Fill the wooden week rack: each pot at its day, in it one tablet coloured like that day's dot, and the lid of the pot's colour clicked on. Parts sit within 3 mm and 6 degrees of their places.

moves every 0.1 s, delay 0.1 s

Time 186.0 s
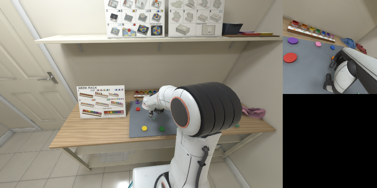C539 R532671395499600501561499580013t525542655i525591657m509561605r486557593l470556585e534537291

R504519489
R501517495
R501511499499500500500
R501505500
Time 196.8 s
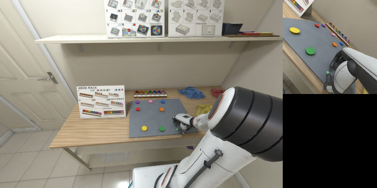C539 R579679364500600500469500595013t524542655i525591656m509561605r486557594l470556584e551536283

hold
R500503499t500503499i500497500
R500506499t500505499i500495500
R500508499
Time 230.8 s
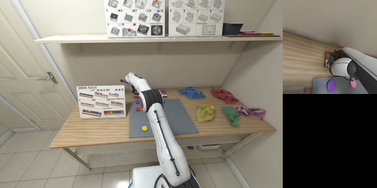C539 R485672456492598482540520590000t546611634i541656672m508557591r486554584l469553577e515577341

R502500498
hold
hold
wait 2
R501491499
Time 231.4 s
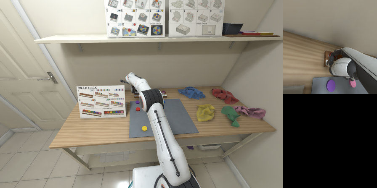C539 R486672456492598482539520590000t546611634i541656672m508557591r486554584l469553577e515577340

R501482498
R502469499499501501500
R504463498499502501500
R512465496498504501500
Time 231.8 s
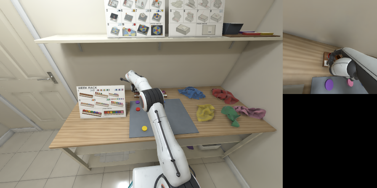C539 R486665456491598481540521589000t546611634i541656672m508557591r486554584l469553577e516575339

R521470494497506502500
R534472491496509503500
R544472488495512504500
R548472487495514505500
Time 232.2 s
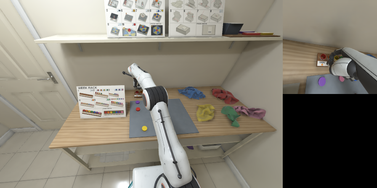C539 R494652454487597479547525584000t546611634i541656672m508557591r486554584l469553577e520570337

R549472486494516505500
R548472486493516505500
R549472486493516504500
R549472486494515504500
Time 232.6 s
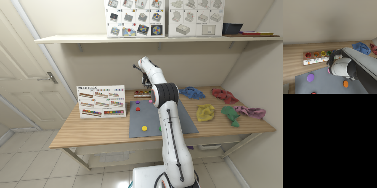C539 R513640448474594476563535569000t546611634i541656672m508557591r486554584l469553577e529564334

R547473486494514504500
R544475487494512504500
R538478488495509503500
R530482490497506501500
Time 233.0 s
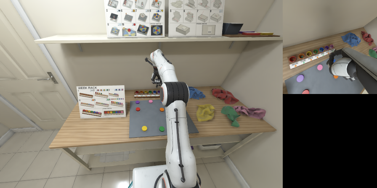C539 R532628443462590476573544552000t546611634i541656672m508557591r486554584l469553577e538561333

R524486492498503500500
R516490494
R510494496
hold
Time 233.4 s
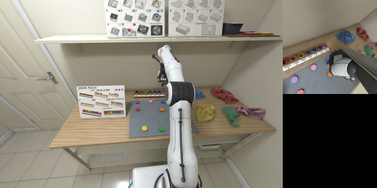C539 R543622440460588476575547546000t546611634i541656672m508557591r486554584l469553577e542561332

hold
R500500499
hold
hold
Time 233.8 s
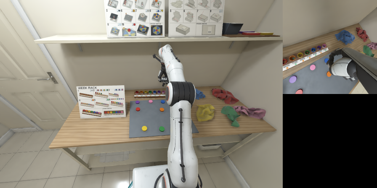C539 R544621439460588475575547546000t546611634i541656672m508557591r486554584l469553577e542561332

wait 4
R500499499
hold
hold
R499504503
R499511508501500499500
R497523515503499496500
R496531521505498493500
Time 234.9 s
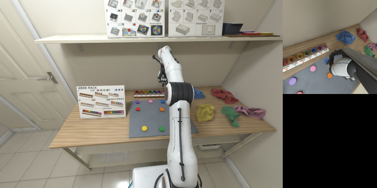C539 R544625442461589476576545547000t546611634i541656672m508557591r486554584l469553577e542562334

R495536525506497491500
R495539528508497489500
R494539528508497489500
R494537526508497490500
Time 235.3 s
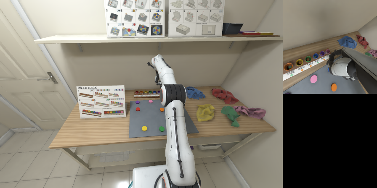C539 R542642454475595482579530554000t546611634i541656672m508557591r486554584l469553577e538568338

R495534521507498492500
R497530515506499494500
R499527509504499496500
R500523503503500498500
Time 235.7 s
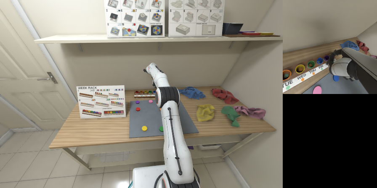C539 R541657463486598489579518558000t546611634i541656672m508557591r486554584l469553577e534574343

R500515500
R500509499
hold
hold
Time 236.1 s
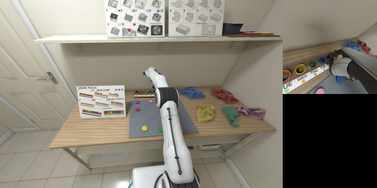C539 R541663463487599490580516558000t546611634i541656672m508557591r486554584l469553577e533576343

hold
hold
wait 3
R501506500
R501513500
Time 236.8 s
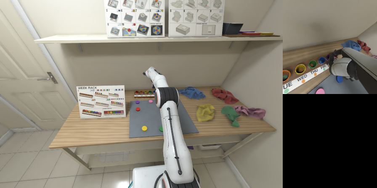C539 R541663463487599491580516558000t546611634i541656672m508557591r486554584l469553577e533575343

R499519500
R498518499
R498515498
R499509498
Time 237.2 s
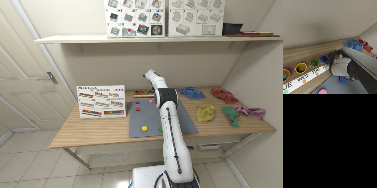C539 R540670463487599491580516558000t546611634i541656672m508557591r486554584l469553577e533578345

R500503499
hold
hold
hold
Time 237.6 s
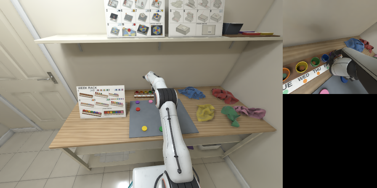C539 R540673463487599491580516558000t546611634i541656672m508557591r486554584l469553577e533578345

R500500499i500501500
hold
R501501499
R502500499
R503500499i501499500
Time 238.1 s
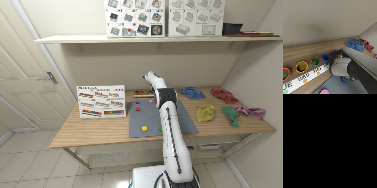C539 R540673463488599491580515558000t546611634i541657672m508557591r486554584l469553577e533578345

hold
Ri500499500
hold
hold
R501492499
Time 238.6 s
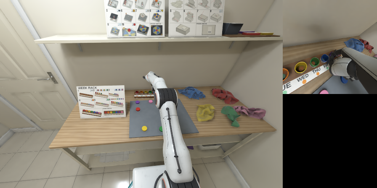C539 R541673463488599491580515558000t546611634i541656672m508557591r486554584l469553577e533578345

R501484499i500499501
R501474499
R500469499
R498471499500499500500
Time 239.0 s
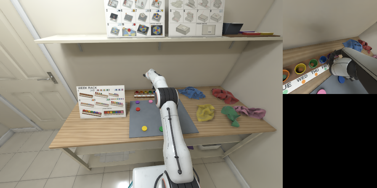C539 R541666463487599491580515558000t546611634i541656673m508557591r486554584l469553577e533576344

R494477498500498500500i500500499
R486487497
R477494497499498500500
R468498497499497500500i500501500
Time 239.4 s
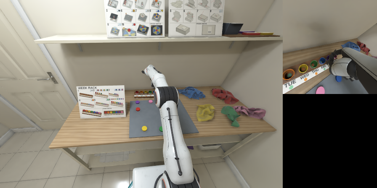C539 R537658463488599491579515560000t546611634i541655672m508557591r486554584l469553577e532574342

R463499496500496500500
R465499496
R471499497500498500500
R479503498500498501500
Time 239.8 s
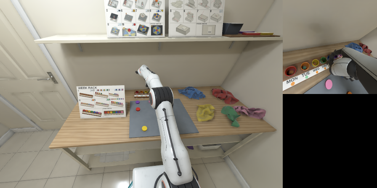C539 R522658462489599490576515563000t546611634i541656672m508557591r486554584l469553577e527574342

R486508498500498501500
R494518498
R497526499
R499528499
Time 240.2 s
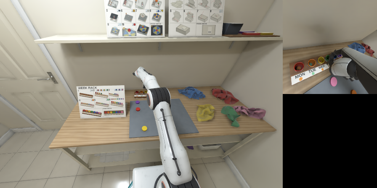C539 R516663461489599490575516565000t546611634i541656672m508557591r486554584l469553577e524576342

R499522500
R500515500
R501509499
R501503499
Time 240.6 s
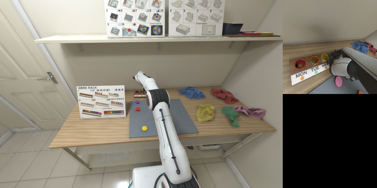C539 R516673461488599489575516565000t546611634i541656672m508557591r486554584l469553577e523579344

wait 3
R501500499
hold
R501501499
R501501498
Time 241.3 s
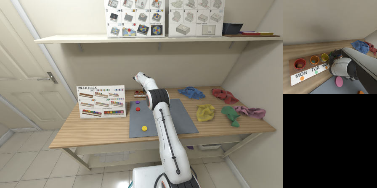C539 R516673462488599490575515565000t546611634i541656672m508557591r486554584l469553577e523579344

R501500497i499499500
Ri499499501
hold
hold
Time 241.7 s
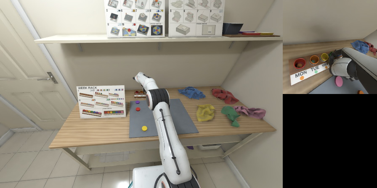C539 R516673461488599490575515565000t546611634i540656672m508557591r486554584l469553577e523578343

Ri500499500
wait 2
R501491499
R500482499
R500473499500499500500
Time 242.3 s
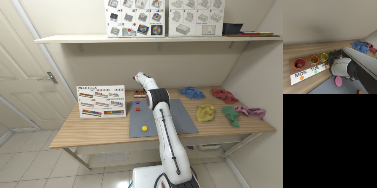C539 R516671461488599490575515565000t546611634i541656672m508557591r486554584l469553577e523578343

R499472498
R493479498500498500500
R485488498500496500500
R478496497499495500500
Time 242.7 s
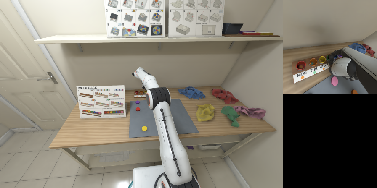C539 R514662461489599490573515567000t546611634i540656672m508557591r486554584l469553577e523575341

R477499497500495500500
R483507497500496500500
R492514498
R498521499
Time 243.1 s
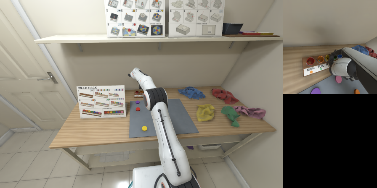C539 R506663460490599489569515571000t546611634i540656672m508557591r486554584l469553577e520575341

R500523499
R501518498
R501511499
R501504499
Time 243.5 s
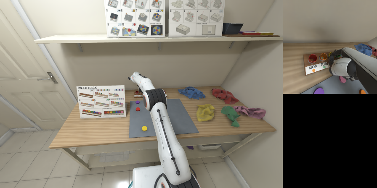C539 R505672460490599488569516571000t546611634i540655672m508557591r486554584l469553577e519578342

hold
hold
Ri500501500
hold
R501500500
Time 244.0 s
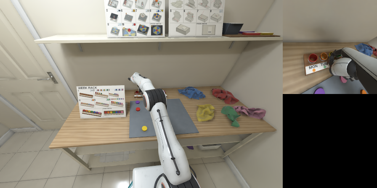C539 R505673460490599489569515571000t546611634i541656672m508557591r486554584l469553577e519578342

R501501500
R500501499
Ri500499500
R499500498
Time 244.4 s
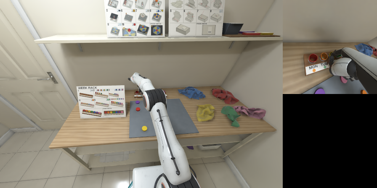C539 R505673460490599489569515571000t546611634i541657672m508557591r486554584l469553577e519578342

hold
hold
R500500499i501499500
Ri501498500
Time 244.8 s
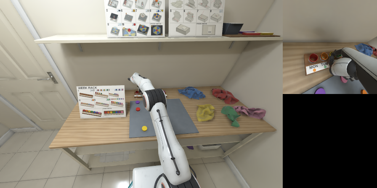C539 R505673460490599489569515571000t546611634i541657672m508557591r486554584l469553577e519578342

hold
hold
Ri500498501
Ri499498501
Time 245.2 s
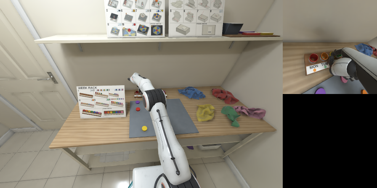C539 R505673460490599489569515571000t546611634i542656672m508557591r486554584l469553577e519578342

R501496499
R501490499
R501480499i500501500
R501470499500500501500
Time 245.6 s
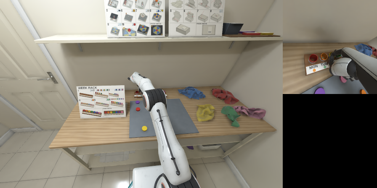C539 R505671460490599489569515571000t546611634i541654673m508557591r486554584l469553577e519578342

R503467498499500501500
R507471497498502502500i500501500
R515479496497503503500
R527485493496504505500
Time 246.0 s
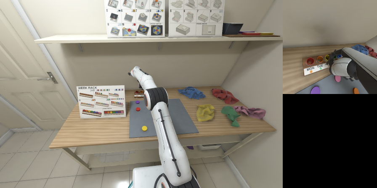C539 R506659459487598488570518570000t546611634i541656672m508557591r486554584l469553577e520574340

R539488490495506507500
R546488488494508508500
R551487487493509509500
R550487486492509509500
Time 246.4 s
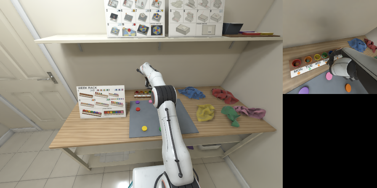C539 R523653455476595482574530561000t546611634i541656672m508557591r486554584l469553577e529570339

R548489487493508508500
R544490488494506507500
R538491489495505505500
R529492491497503503500
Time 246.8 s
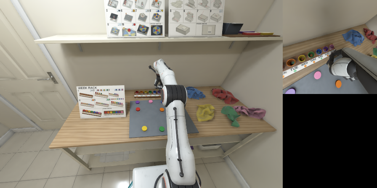C539 R541648450462590477575544549000t546611634i541656672m508557591r486554584l469553577e540570340

R522494493498502501500
R513496495
R507498497
R503498498
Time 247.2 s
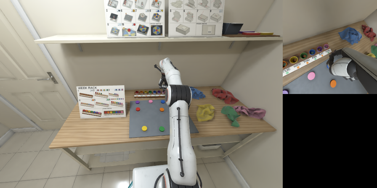C539 R550646447460588476576547546000t546611634i541656672m508557591r486554584l469553577e545569339

hold
R500499499
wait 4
Rt500499501
Rt499484517i498498501m500498512
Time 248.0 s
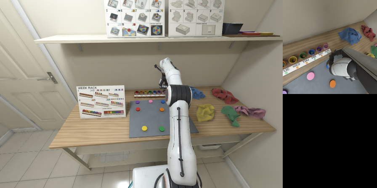C539 R550646447460589476576547546000t546611634i541656672m508557591r486554584l469553577e545569339

Rt494451539i496496503m499508549r500500502l500500501
Rt486414542i494491505m500545577r500500503l500501504
Rt481407524i495492504m502590567r500502506l501501504
Rt482431504i497497502m502580533r500501505l501502506
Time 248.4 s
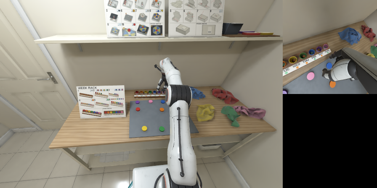C539 R550646447460589476576547546052t537543679i536650676m508582661r486554586l469554580e545569339

Rt488459495m501543506
Rt494480495m500514499r500501502l501501502
Rr500501502
Rr500501502
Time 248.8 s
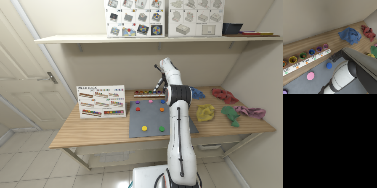C539 R550646447460589476576547546136t521486676i534648677m509648678r486555591l470555584e545569339

Rr500501502
Rr500501502
Rt500507501i500498500m500498500r500501501
R496501496500499500500t500513501i500492500m500492500
R490502493501499500500t500516501i500489500m500487500
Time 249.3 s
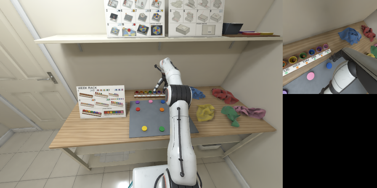C539 R550646447460589476576547546136t521487675i534646678m509649678r486556594l470555584e545569339

R479505488503497498500t500513500i500492499m500487500
R470507483504494496500t500513500i500491499m500488500
R463509480506491494500t500515500i500488500m500488500
R461510478507489493500t500516500i500488500m500488500
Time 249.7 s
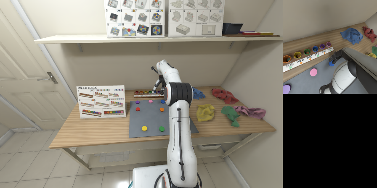C539 R542649443464590477574543551106t521506676i533633678m509633678r486557594l470555584e541562333

R459511477508488493500t500513500i500487500m500488500
R461511478508488492500i500488500m500488500
R460511478508488492500t500501500i500489500m500489500
R461510478508488493500t500501500i500495500m500495500
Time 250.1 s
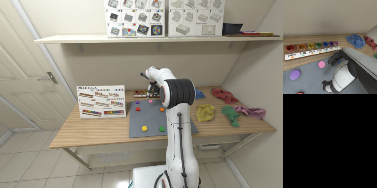C539 R525654434478596482568528568072t521523676i533616678m509617678r486557594l470555584e533551320

R461511478508488493500t500498500i501500500m501500500
R460512477508488493500t500503500i500499500m500499500r500501499l500500499
R462511478508489494500t500499500i500500501m500500501r500501500l500500501
R465511479507490494500t500503500i500498500m500498500r500500499l500500499
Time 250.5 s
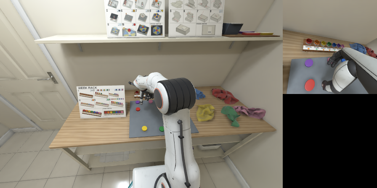C539 R509660425492599492556511582068t521523676i534611678m509612678r486557593l470555584e527545311

R471512483505492496500t500501500r500500501l500500501
R478513487503495498500
R488516492501497499500t500499500m500499500
R495519496
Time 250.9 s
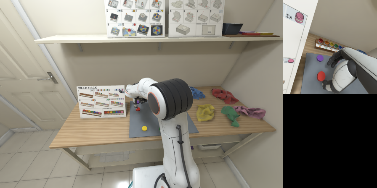C539 R496665418500600500546500589064t521524676i534609678m509610678r486557594l470555585e522544307

R499517498500500500500
R500510499
R501504499
hold
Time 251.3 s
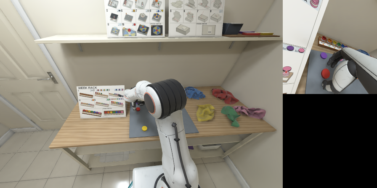C539 R494672417500600500545500589064t521523676i534609678m509609678r486557594l469555585e520546309

hold
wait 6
R502498499
hold
hold
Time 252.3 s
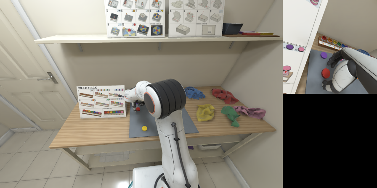C539 R494672417500600500545500589064t521523676i534609678m509609678r486557594l469555585e520546309

hold
R501505501t500504500i500496500m500496500
R502511502t500510500i500490500m500490500
R502514501t500512500i500488500m500488500
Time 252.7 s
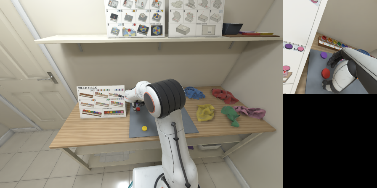C539 R494674418500600500545500589060t521526677i534606678m509607678r486557594l469555585e520547310

R501512500t500511500i500488500m500488500
R501507499t500510500i500495500m500494500
Ri500495500m500495500
Rt501500499i499499499m500499499
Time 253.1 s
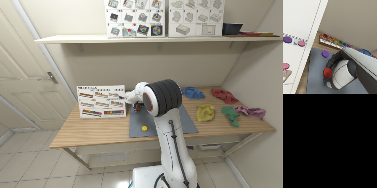C539 R494678418500600500545500589038t521536677i534595678m509595678r486557594l470555585e519548313

Rt501503498i499496499m500496498r500500497l501501497
Rt501505498r500500496l501501496
Rt501506499r500500496
R501500499r500500496l501501496
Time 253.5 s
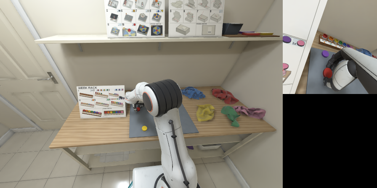C539 R495678418500600500545500589037t521535676i534594678m509594677r486557591l470556582e519548313

R501493499r500500496
R501484501t500506499r499500496l501501497
R500474506500498500500r499501496l500501497
R500471513500496500500
